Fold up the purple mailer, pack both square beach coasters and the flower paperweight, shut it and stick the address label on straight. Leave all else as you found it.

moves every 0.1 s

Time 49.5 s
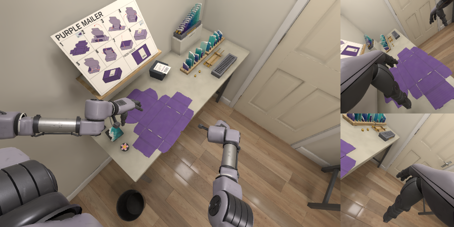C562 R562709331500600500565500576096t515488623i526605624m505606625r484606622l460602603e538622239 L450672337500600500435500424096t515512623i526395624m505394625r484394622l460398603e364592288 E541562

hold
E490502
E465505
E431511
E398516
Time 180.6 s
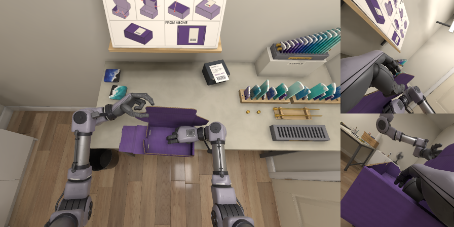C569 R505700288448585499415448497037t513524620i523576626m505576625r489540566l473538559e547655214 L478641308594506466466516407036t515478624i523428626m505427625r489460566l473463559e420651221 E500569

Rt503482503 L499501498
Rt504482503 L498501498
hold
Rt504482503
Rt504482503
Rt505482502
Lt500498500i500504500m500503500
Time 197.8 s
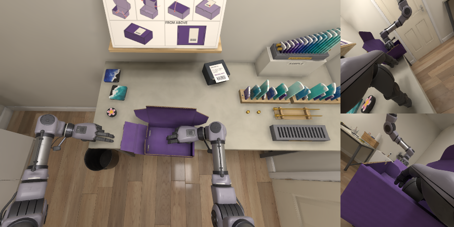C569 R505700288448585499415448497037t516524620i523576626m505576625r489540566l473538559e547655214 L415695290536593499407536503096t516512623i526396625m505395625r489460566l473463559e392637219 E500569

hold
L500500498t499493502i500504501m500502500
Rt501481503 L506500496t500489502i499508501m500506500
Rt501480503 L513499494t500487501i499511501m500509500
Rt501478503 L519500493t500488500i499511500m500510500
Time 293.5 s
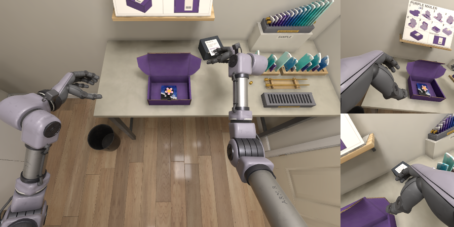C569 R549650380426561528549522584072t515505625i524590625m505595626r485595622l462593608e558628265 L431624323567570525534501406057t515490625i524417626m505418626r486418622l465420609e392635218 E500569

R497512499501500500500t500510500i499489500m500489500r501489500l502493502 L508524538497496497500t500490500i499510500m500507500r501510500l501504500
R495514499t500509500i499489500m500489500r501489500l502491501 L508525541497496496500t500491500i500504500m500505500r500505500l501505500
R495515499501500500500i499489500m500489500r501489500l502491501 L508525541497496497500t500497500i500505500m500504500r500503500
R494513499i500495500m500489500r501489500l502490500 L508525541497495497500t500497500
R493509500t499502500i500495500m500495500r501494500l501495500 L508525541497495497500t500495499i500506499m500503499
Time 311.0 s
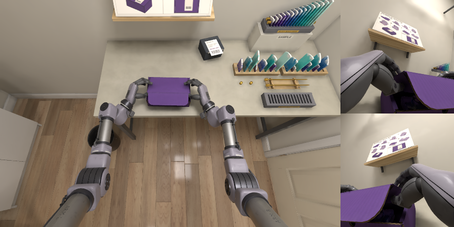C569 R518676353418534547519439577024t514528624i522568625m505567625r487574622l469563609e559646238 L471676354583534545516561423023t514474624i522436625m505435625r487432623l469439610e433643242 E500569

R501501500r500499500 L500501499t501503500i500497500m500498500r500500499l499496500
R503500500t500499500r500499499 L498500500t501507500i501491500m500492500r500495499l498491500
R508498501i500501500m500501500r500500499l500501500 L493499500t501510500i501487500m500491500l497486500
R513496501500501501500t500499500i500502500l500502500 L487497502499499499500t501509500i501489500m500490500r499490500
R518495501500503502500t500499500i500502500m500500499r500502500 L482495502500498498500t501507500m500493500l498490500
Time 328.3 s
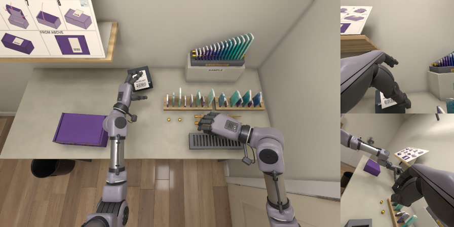C569 R533650291452585522423447535014t515532624i522561625m505560625r488561622l469562609e590646198 L467659346556552565520567429096t515512623i526396625m505394625r489460566l473462560e452652217 E500569

hold
hold
hold
hold
hold
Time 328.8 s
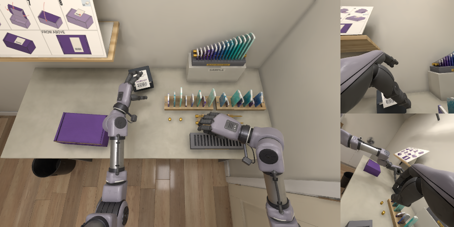C569 R533650291452585522423447535014t515532624i522561625m505560625r488561622l469562609e590646198 L466659346556552565520567428096t515512623i526396625m505394625r489460566l473462560e452652217 E500569

L500503500t500494501i500502500m500502500
L500505500t500491501i499505500m500505500
L499507500t500488501i499508500m500509500
L499507500t500489500i499508499m500510500
L499510499t500489500i499509499m500511500
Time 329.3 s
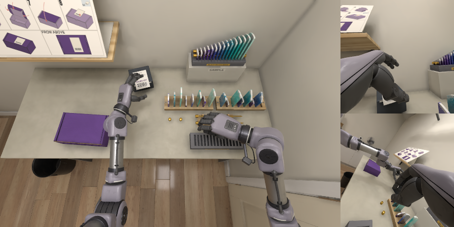C569 R533650291452585522423447535014t515532624i522561625m505560625r488561622l469562609e590646198 L466661346556552565520567429081t515499624i525405625m505402625r489460566l473462560e451652217 E500569

L499513499t500489500i499509500m500511500
L499516499t500489500i499510500m500511500
L499517500t500488500i499511500m500511500
L499518500t500488500i499511500m500511500
L498518500500499500500t500490500i499511500m500511500
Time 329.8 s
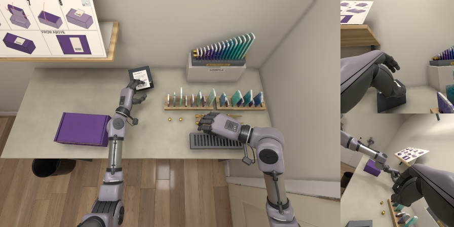C569 R533650291452585522423447535014t515532624i522561625m505560625r488561622l469562609e590646198 L466669345556552565520567429047t515482624i523421625m505419625r489460566l473462560e448652217 E500569

L498517499t500492500i499511500m500511500
L499517499t500499500i500502500m500502500
L499517500t501487497i499507499m500507498r500500498l500500498
L498515500t501500500i500502500m500502500r500500501l500499500
L499510500t500496499m500503499r500499500l500500501
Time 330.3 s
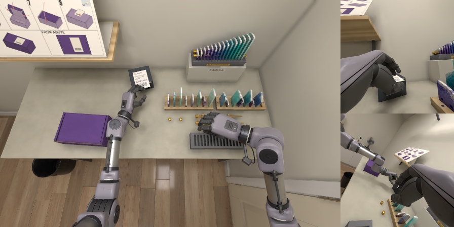C569 R533650291452585522423447535014t515532624i522561625m505560625r488561622l469562609e590646198 L465678345555552565521567429024t515470623i522432625m505431624r489460565l473462558e444652218 E500569

L499508500t501487496i499507498m500507498r500500498l500500499
L500507500t500502500i500499500m500499500r500501500l500501500
L499506500t500495499i500504499m500503500r500500499l500500499
L500503499t499510503i500496501m500497502r500500502l500500501
hold
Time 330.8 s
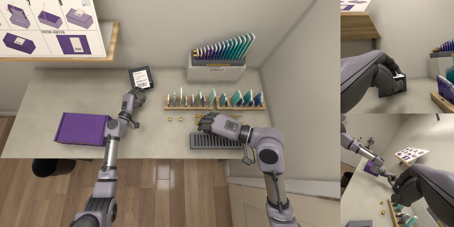C569 R533650291452585522423447535014t515532624i522561625m505560625r488561622l469562609e590646198 L464681345555552565521567429019t515468623i522435624m505433624r489460565l473462559e442652219 E500569

Lr500500501
hold
L500501501
L499502505
L497503510
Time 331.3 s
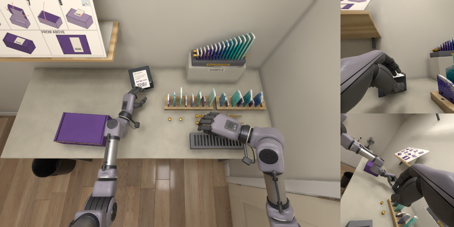C569 R533650291452585522423447535014t515532624i522561625m505560625r488561622l469562609e590646198 L464682346555552565521567429028t515474624i522432625m505431625r489460566l473462559e442652219 E500569

L495504516
L494505520
L493504520
L494503518
L496502515
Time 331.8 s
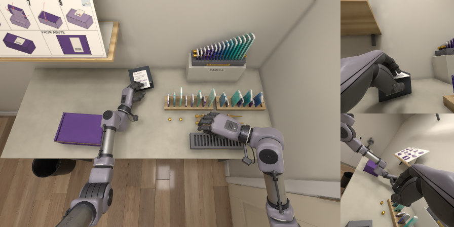C569 R533650291452585522423447535014t515532624i522561625m505560625r488561622l469562609e590646198 L461684356555552565521567429028t515474624i522432625m505431625r489460566l473462559e438649230 E500569

L496501513
L497500510
L497500508
hold
L500500502
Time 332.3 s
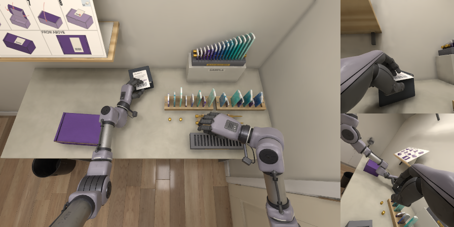C569 R533650291452585522423447535014t515532624i522561625m505560625r488561622l469562609e590646198 L460683360555552565521567429028t515474624i522432625m505431625r489460566l473462559e436647236 E500569

hold
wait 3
Lt500495500i500502500m500504500
Lt500494500i500504500m500505500
Lt500494500m500501500
Lt500495500i500504500m500499499
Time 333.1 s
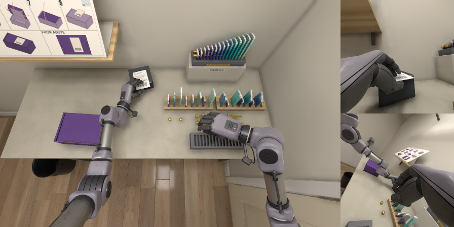C569 R533650291452585522423447535014t515532624i522561625m505560625r488561622l469562609e590646198 L460683360555552565521567429020t515469625i522435625m505433626r489460566l473462559e436647236 E500569

Lt500495500i500504500
Lt500495500
Lt500495500i500504500
Lt500495500i500504500
Lt500495500i500504500
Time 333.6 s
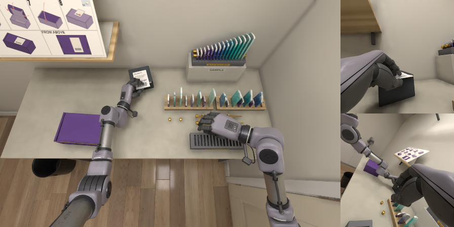C569 R533650291452585522423447535014t515532624i522561625m505560625r488561622l469562609e590646198 L460684360555552565520567429011t515462625i522441625m505431625r489460566l473462559e436647236 E500569

Lt500495500i500504500
Li500504500
Lt501495499i500501500m500501500
Lt502488496i500505498m500505499r500500498l500500498
Lt502482492i499509496m500508497r500500497
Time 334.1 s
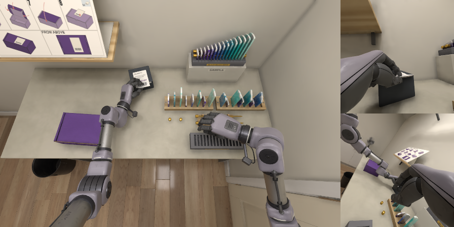C569 R533650291452585522423447535014t515532624i522561625m505560625r488561622l469562609e590646198 L460683360555552565521567429004t515456624i521442626m505432625r489460566l473462559e436647236 E500569

Lt502482491i499511495m500509497l500500497
Lt502484492i499513495m500508497r500500497
Li499513495r500500497l500500498
Lm500506498l500500498
Lr500500497l500500498
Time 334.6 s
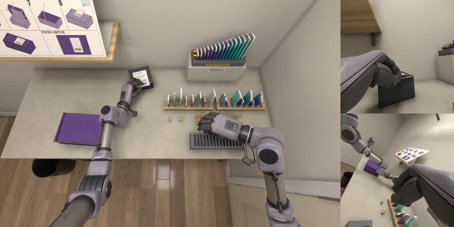C569 R533650291452585522423447535014t515532624i522561625m505560625r488561622l469562609e590646198 L460683360555552565521567429000t515453622i521443625m505436624r489460561l473462555e436647236 E500569

Ll500500498
hold
Lt502486494r500499498l500499498
hold
hold
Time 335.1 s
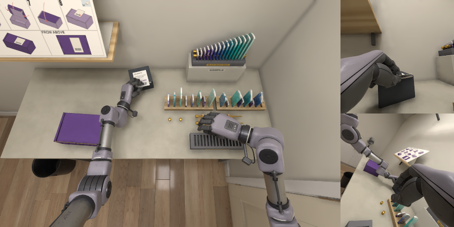C569 R533650291452585522423447535014t515532624i522561625m505560625r488561622l469562609e590646198 L460683360555552565521567429000t515453623i521443625m505436624r488459558l473462553e436647236 E500569

Li499513495r500499498l500499499
L499500499
L500497498
L500494498t503485493i499514494r500499499l500499499
L501490496
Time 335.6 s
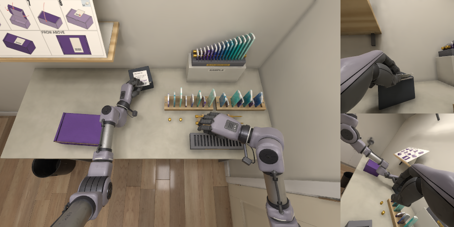C569 R533650291452585522423447535014t515532624i522561625m505560625r488561622l469562609e590646198 L460681360555552565521567429000t514452623i521444625m505438623r488458556l472461551e437647235 E500569

L502487493t503488495i499512495m500502499
L503485491t502492497i499510496m500501500
L503482488
L503479486
L503476485
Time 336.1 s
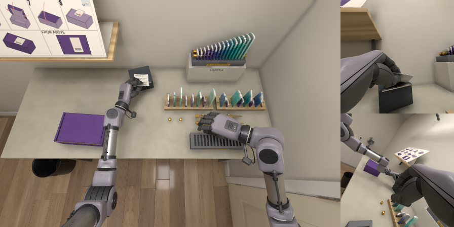C569 R533650291452585522423447535014t515532624i522561625m505560625r488561622l469562609e590646198 L461673355555553565520567429000t514453623i521444625m505437624r488457555l472460551e442650227 E500569

L503474486
L503476486t503489496i499511496m500503499
L502480488t503491497i499510496m500502499
L501486491
L501491496i499511496
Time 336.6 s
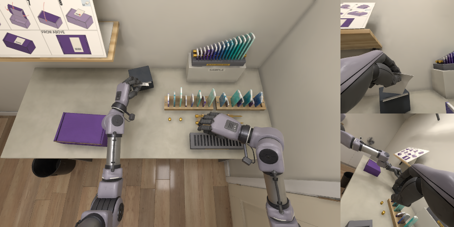C569 R533650291452585522423447535014t515532624i522561625m505560625r488561622l469562609e590646198 L463662348555553565521567429000t515453623i521444625m505437624r488457555l472460551e448652219 E500569

hold
hold
hold
hold
L504496499501502499500
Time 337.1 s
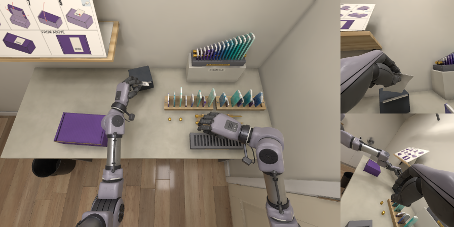C569 R533650291452585522423447535014t515532624i522561625m505560625r488561622l469562609e590646198 L463661348555552565521567429000t515453623i521444625m505437624r488457555l472460551e448652219 E500569

L510490497502505498500
L518482495505508496500
L525476494507511494500
L529473493508514492500t503489496i499512495m500502499
L529473493508515492500t503487495i499513495m500503499
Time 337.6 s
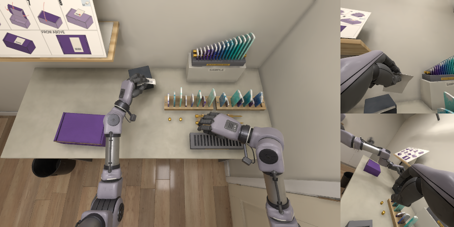C569 R533650291452585522423447535014t515532624i522561625m505560625r488561622l469562609e590646198 L473651345568542560515572432000t515453623i521444625m505437624r488457555l472460551e447652220 E500569

L529475493508515492500t503485494i499514494m500504499
L528478493509515491500t503484493m500505499
L529481492509516491500i499515493m500505498
L528483491509516492500t504484493
L526484491508515492500
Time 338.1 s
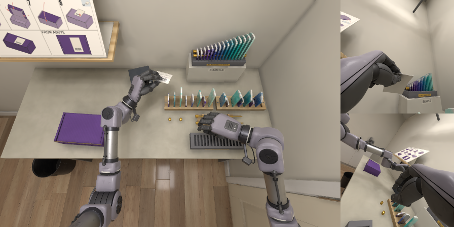C569 R533650291452585522423447535014t515532624i522561625m505560625r488561622l469562609e590646198 L489640341587523544509580441000t514453623i521445625m505438624r488457555l472460551e446650226 E500569

L523484492508514492500
L517488495506511494500
L511493497504507496500
L505497498t504487495i499514494m500503499
Lt503490496i499512495m500501499
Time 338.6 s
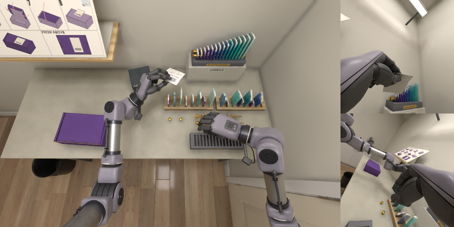C569 R533650291452585522423447535014t515532624i522561625m505560625r488561622l469562609e590646198 L497634338594511531508584447000t514453623i521445625m505438624r488457555l472460551e447649231 E500569

Lm500501500
hold
B500501501
B498506505
B494516513
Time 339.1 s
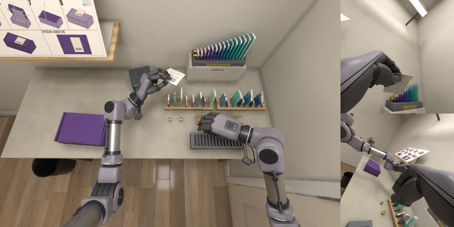C569 R532650291452585522422447535014t515532624i522561625m505560625r488561622l469562609e589646198 L497634338594511532508584447000t514453623i521445625m505437624r488457555l472460551e446649231 E500569

B489528523
B484539531
B480548539
B477555545
B475560550
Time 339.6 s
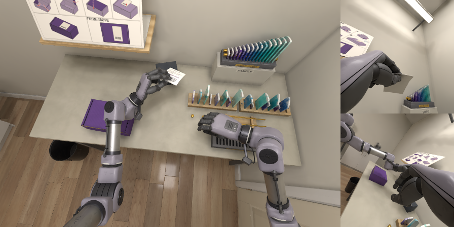C568 R532651291452585522422447535014t515532624i522561625m505560625r488561622l469562609e589648199 L496636338594511532508584447000t514453623i521445625m505437624r488457555l472460551e446651231 E500569

B474563552
B474562551
B474560549
Lt504490497 B476555546
B480549541
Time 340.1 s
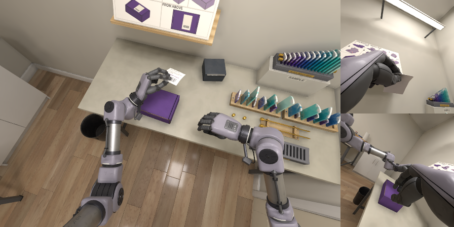C569 R528650291452585522422447535014t515532624i522561625m505560625r488561622l469562609e585646198 L492634337594511532508584447000t514453623i521445625m505437624r488457555l472460551e442649231 E500569

B484540533
B488530525
B493519516
B497508506
hold
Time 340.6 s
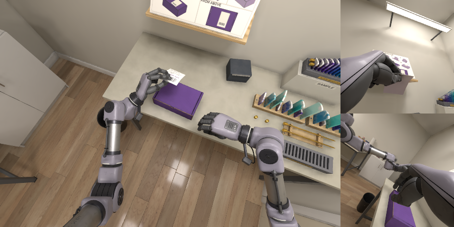C569 R532649292452585523423447536014t515532624i522561625m505560625r488561622l469562609e588645198 L498634339595511530507584447000t515453624i521445625m505437624r488457555l472460551e446648234 E500569

hold
hold
hold
hold
hold
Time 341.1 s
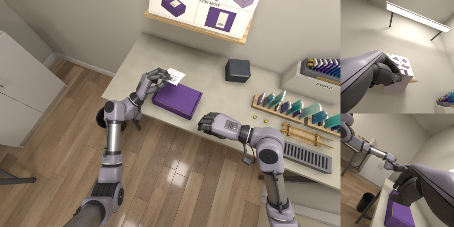C569 R533649292452585523423447536014t515532624i522561625m505560625r488561622l469562609e588645198 L498634339595511530507584447000t515453624i521445625m505437624r488457555l472460551e446648233 E500569

R501502506 L503506500
R501505515 L507513500
R503509528 L513524500500499500500
R504513538500500499500 L517534500
R505515545 L520540499
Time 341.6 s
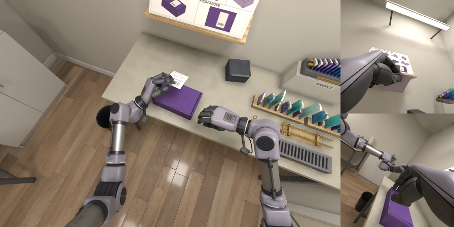C569 R534653302452585523423447536014t515532624i522561625m505560625r488561622l469562609e583648208 L503643339595511530507584447000t515453624i521445625m505437624r488457555l472460551e449648234 E500569

R505515547 L520538500
R505516547499501499500 L515528500500499501500t503489495i499513494m500503498
R505517548 L510520500t503490496i499512495m500502499
R504516547 L504509500t503489496i499513495m500503499
R505516548500500498500 Lt503490496i499512495m500502499
